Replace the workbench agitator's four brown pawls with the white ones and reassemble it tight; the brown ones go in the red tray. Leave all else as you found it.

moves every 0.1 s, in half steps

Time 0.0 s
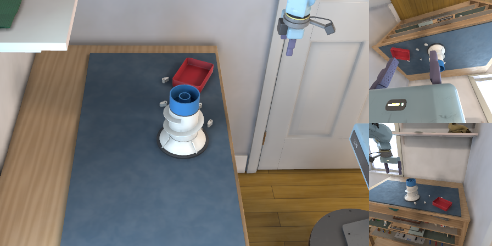C544 R580701530500600500504500400072e660635524

hold
B505500500
B518500500
B533500500
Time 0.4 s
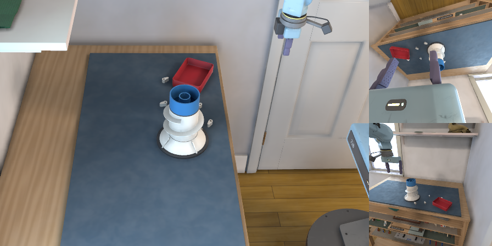C544 R576701530499600500504500400072e657635523

B544501499
B546501499
B540500500
B526500500
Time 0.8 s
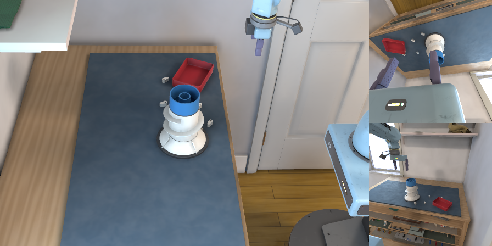C544 R557701529500600500504500400072e639635522

hold
hold
hold
hold
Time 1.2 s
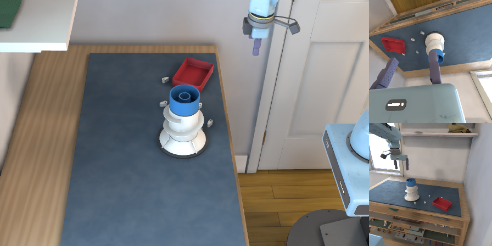C544 R557701529500600500504500400072e637635522

hold
hold
R494506500500500500469
R481514499
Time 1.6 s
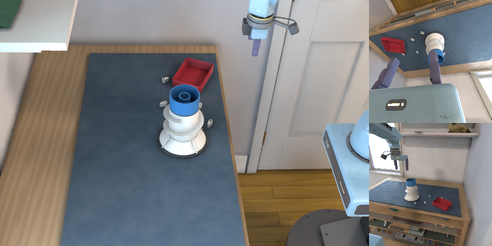C544 R556702529500600500504500400064e636635522

R457532495
R436550492
R423562492500498500500
R419564491
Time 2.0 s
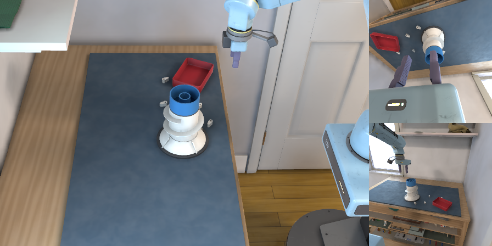C544 R542713528500600500505500400041e623639525

R419564491
R417566491
R417564491
R417564491500498500500
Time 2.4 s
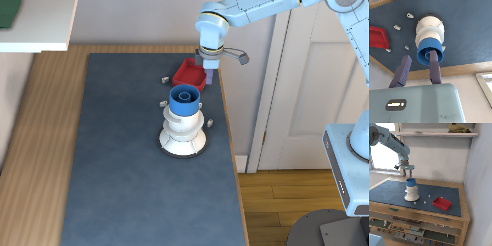C544 R524727526500600500505500400041e604649527

R419562493
R428556493
R451538495
R474520497
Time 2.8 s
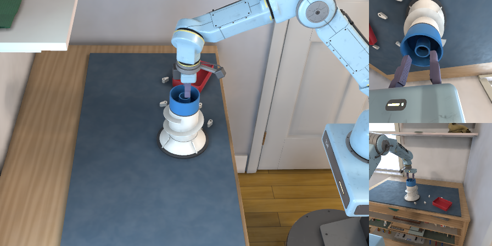C544 R511737524500600500506500400041e589661527

R490506501
hold
R500500500
hold
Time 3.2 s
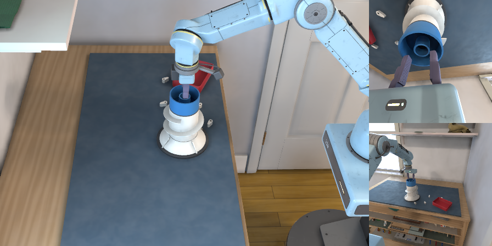C544 R510738524500600500506500400041e588662527

hold
hold
R500504500
R499510498
R501516498
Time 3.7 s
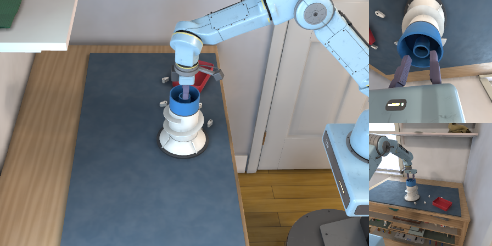C544 R510739524500600500506500400041e587662527

R502520499
R501524502
R499528502
R499524504
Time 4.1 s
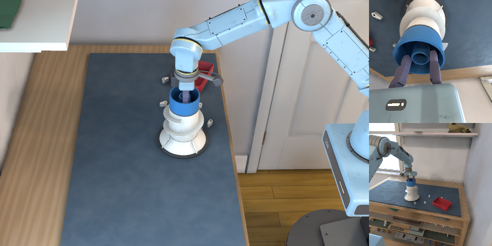C544 R510744524500600500506500400041e586664527

R499516504
R501508504
hold
hold
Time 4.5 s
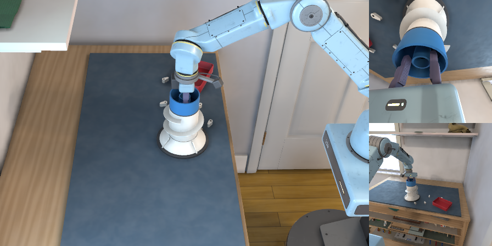C544 R510746525500600500506500400041e585664528

R499498498501500502460
hold
hold
hold
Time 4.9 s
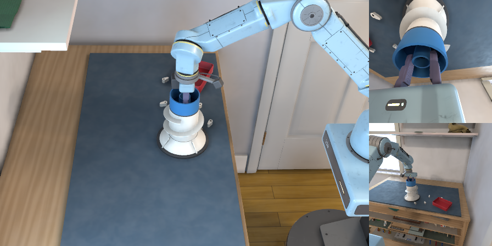C544 R510746525499600500506500400033e586664528

hold
R500500500
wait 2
R500490500
R500480500
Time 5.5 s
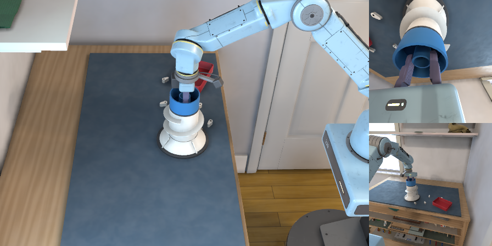C544 R510745525499600500506500400032e586664528

R501464498
R506456492
R522464475
R540484456
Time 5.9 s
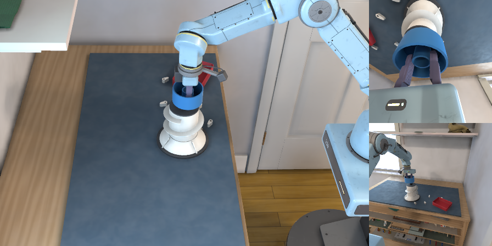C544 R513737521499600500506500400032e590660526

R557498435
R567504420
R571514419
R567530424
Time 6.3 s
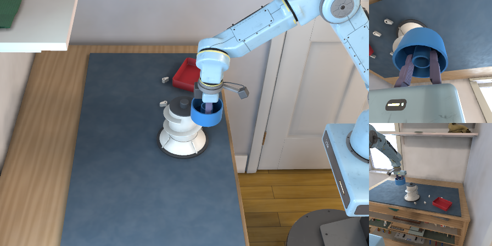C544 R528740505499600500506500400032e598652519

R552558438
R538584457e482514486
R519604478
R506608492
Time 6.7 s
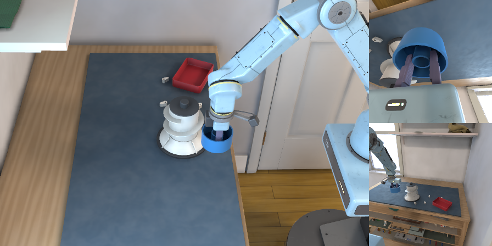C544 R534759497499600500506500400032e596654515

R501608498
R500602500
R501582502
R500558500
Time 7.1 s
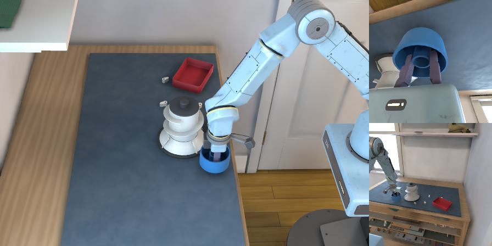C544 R534779497499600500506500400032e585664513

R500536500
R500522500
R500512500
R500508500
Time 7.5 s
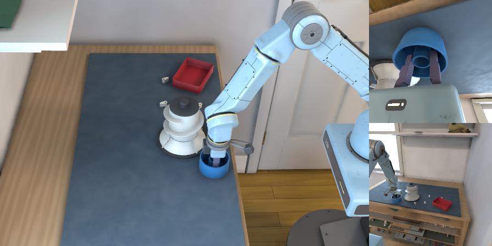C544 R534783496499600500506500400032e582668513

hold
hold
R500504500502500499510
R500504500500500500508
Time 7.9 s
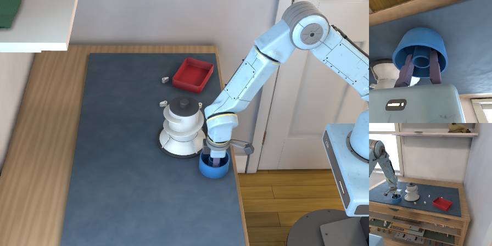C544 R534783496499600500506500400035e582668513

hold
hold
hold
hold
R499498498
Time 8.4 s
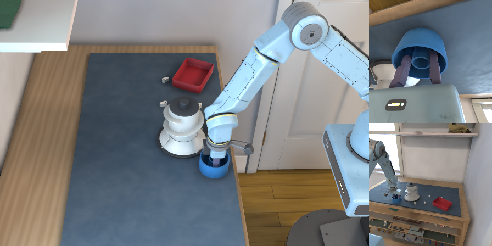C544 R534784496499600500506500400040e582668513

R501496496
R501490496
R499478498
R499450502500504500500
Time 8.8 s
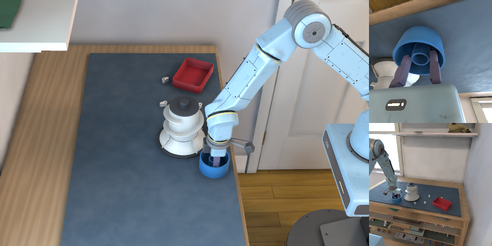C544 R534780496499600500505500400040e583667512

R496422507500510500492
R486404516500528500500
R475400530500548500500
R465402540499564498500
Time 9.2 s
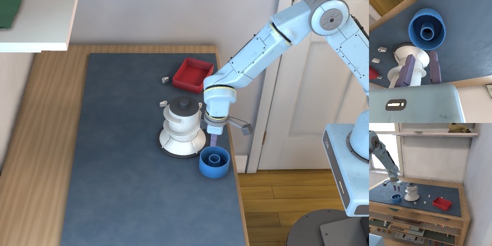C544 R530759501499600500479500402032e592658514

R461408546499574498500
R456424551500582500500
R455438556500588500500
R453464556500590500500
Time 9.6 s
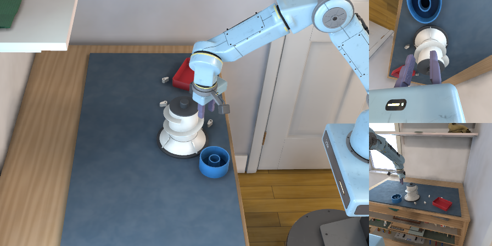C544 R521743512499600500425500434032e594655514

R451488555500592500500e471524506
R451500557500592500500
R452502559500590500500
R456502551500584500500
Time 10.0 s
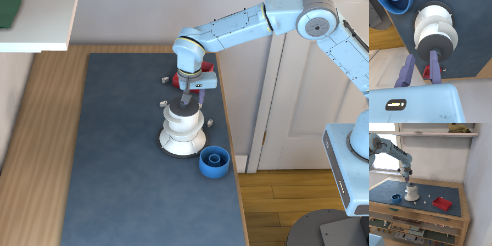C544 R511743524500600500400500496032e587661515

R461502546500574500500
R473502532500550500500
R486504518501528502500
R496502507501512502500
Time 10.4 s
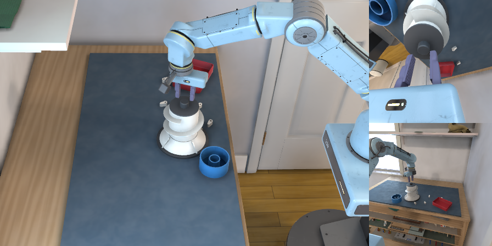C544 R506743530499600500404499529032e582667515

hold
hold
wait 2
R498506501
R498510501
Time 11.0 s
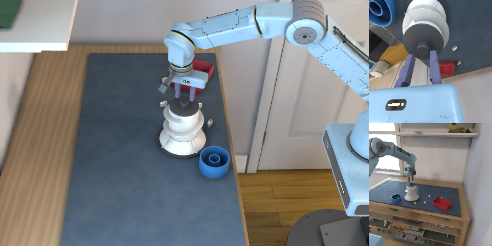C544 R506744530499600500404499529032e582667515

R498514501
R500516500
R502522499
R502524499
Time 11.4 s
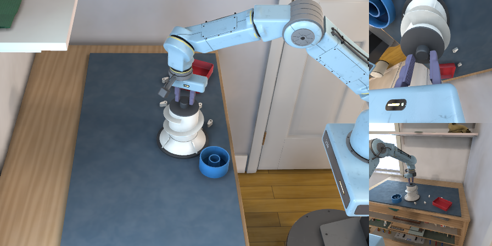C544 R506748530499600500404499529032e581668515

R504520499
R504516499
hold
hold
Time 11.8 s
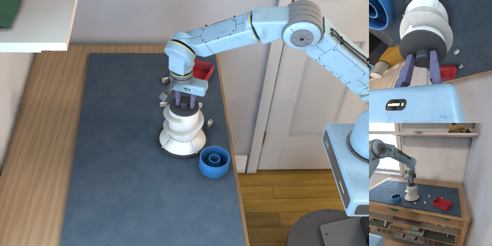C544 R506751530499600500404499529032e581669515

R502500499500500500467
hold
hold
hold
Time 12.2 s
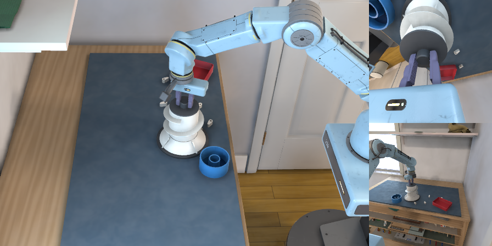C544 R507751530499600500404499529025e581669515

hold
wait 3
R498496501
R498490501
R500480500
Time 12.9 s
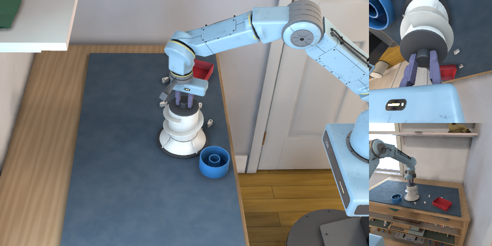C544 R506750530499600500404499529025e581669515

R500472500
R500480500
R500488500
hold
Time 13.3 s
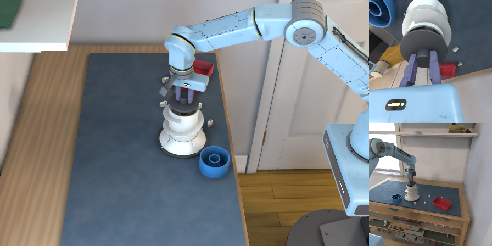C544 R506746530499600500404499529025e582667515

hold
hold
R498498492
R497494480
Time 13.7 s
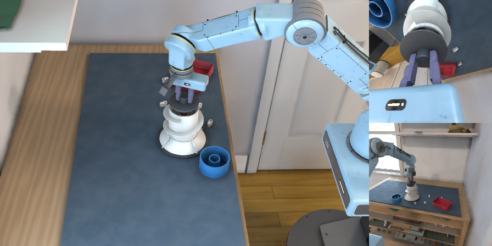C544 R506745529499600500404499529025e582667515

R494496454
R489498428
R485500405
R482502395
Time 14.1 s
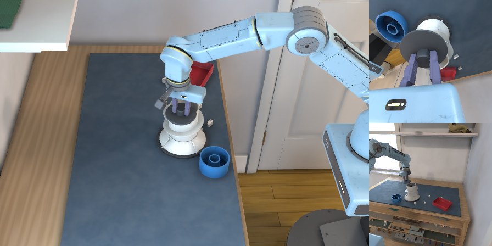C544 R504745512499600500404499529025e581669507

R483508393
R484518395
R484538403
R486558411
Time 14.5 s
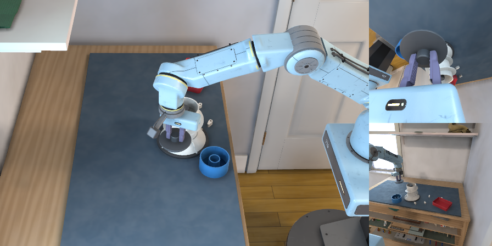C544 R500751490499600500404499529025e579675496

R486570417
R487576421
R488582426
R491584434
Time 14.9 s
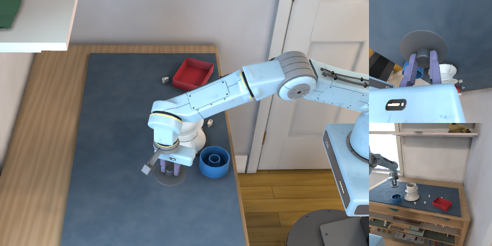C544 R497768474500600500404499529025e574687486

R493584450
R495576472498498501500
R497558488
R499540496
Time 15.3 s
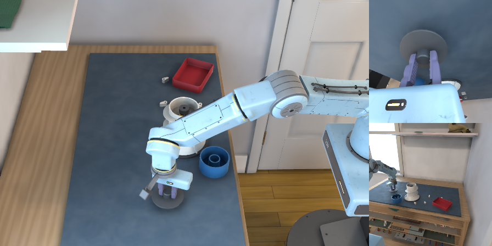C544 R496783468499600500404500528025e570698482

R500524500
R501512502
hold
hold
hold
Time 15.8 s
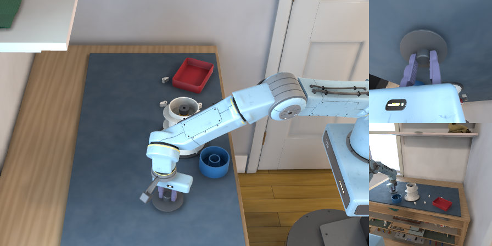C544 R496785468499600500404499528025e570700482

R500502500500500500510
R500502500500500500507
hold
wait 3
R498498501
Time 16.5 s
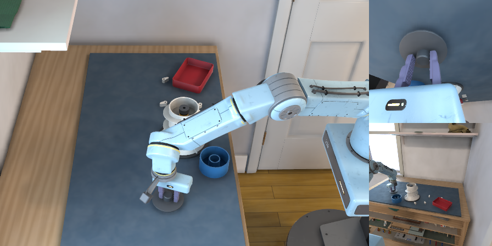C544 R496785468499600500404499528032e569700482

R496496501
R496490501
R498482501
R499458504500502500500
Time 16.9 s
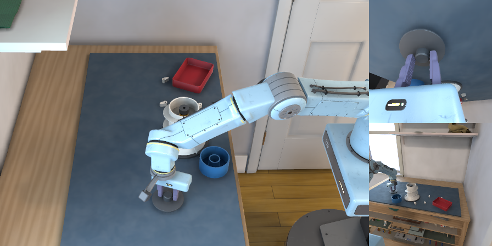C544 R496783468499600499404499528032e570700482

R501434512500506500506
R506418529500514500500
R508416545500522500500e518440528
R510420559500528500500
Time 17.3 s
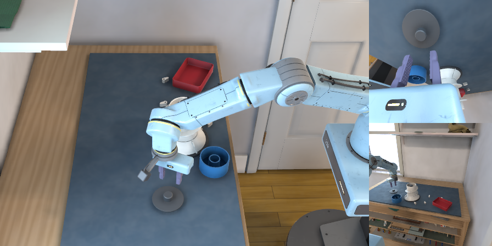C544 R497767474499600499407499538038e573689486

R512424569500532500500
R514432575499534498500
R514438581501538498500
R515456587502540499500
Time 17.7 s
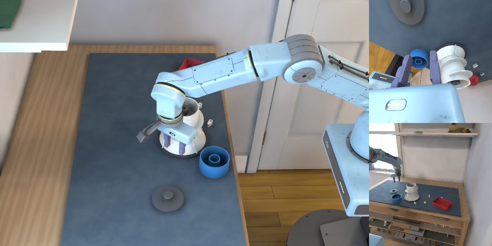C544 R500752490500600500420500560038e578678493

R517470595500544500500
R518486599500546500500
R519496602500548500500
R520500598500548500500
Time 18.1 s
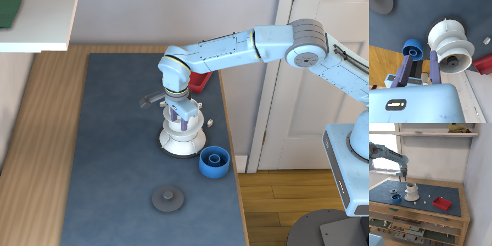C544 R504748511499600500445500583038e581672500

R521500600500548500500
R518502588500542500500
R516504574500536500500
R512506551500524500500
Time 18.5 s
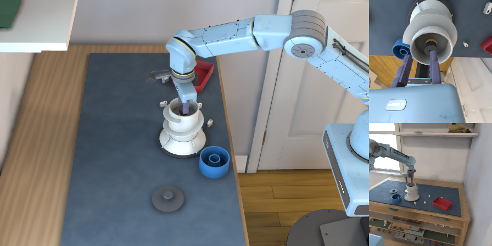C544 R508749530499600500475500597038e581670506

R505510526500512500500
R502508508
R501504502
hold
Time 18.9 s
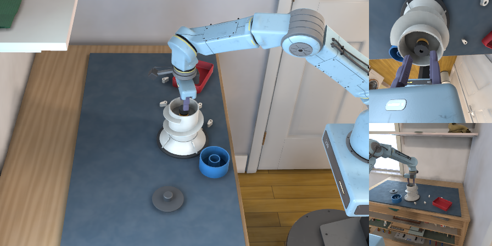C544 R509750534499600499480500598038e580670507

hold
hold
R500504500
R500508500502500499500
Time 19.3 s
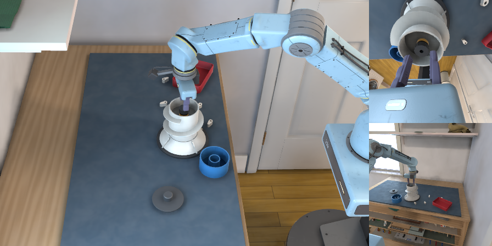C544 R508750534499600500480500598038e580670507

R499512498
R499516498
R501520498
R501524498
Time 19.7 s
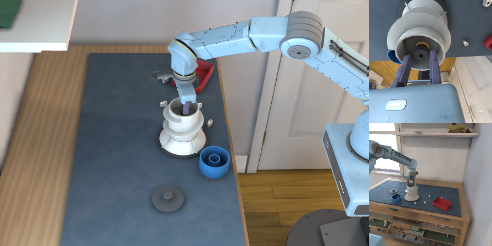C544 R509754533499600500480499598038e579671507

R500520494
R500514494
R501508496
hold
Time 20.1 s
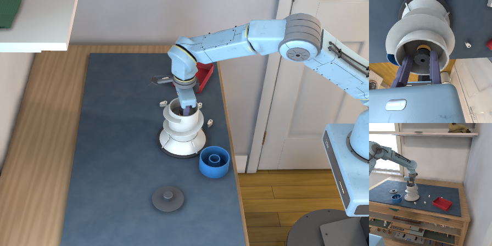C544 R509757532499600500480499598038e579673506

hold
R500498500500500500462
hold
hold
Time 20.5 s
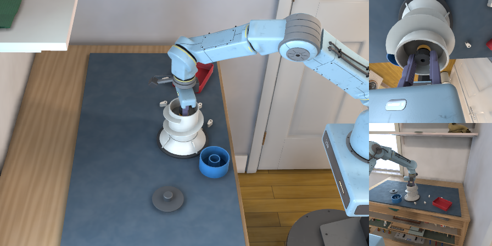C544 R509757532499600500480499598028e579673506

R500500500
hold
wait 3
R500504500
R500508500500496500500
